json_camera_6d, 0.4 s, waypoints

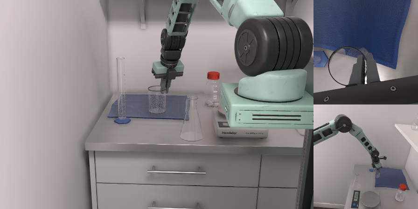R 30 -57 1443, -12 79 60, 93 -11 34, 5. Camera 509, 0 -95 -31
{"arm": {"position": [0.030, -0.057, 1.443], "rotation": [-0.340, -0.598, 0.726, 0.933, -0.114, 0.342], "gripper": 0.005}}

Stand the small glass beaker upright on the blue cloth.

{"arm": {"position": [0.082, -0.084, 1.525], "rotation": [-0.213, -0.617, 0.758, 0.974, -0.074, 0.214], "gripper": 0.000}}
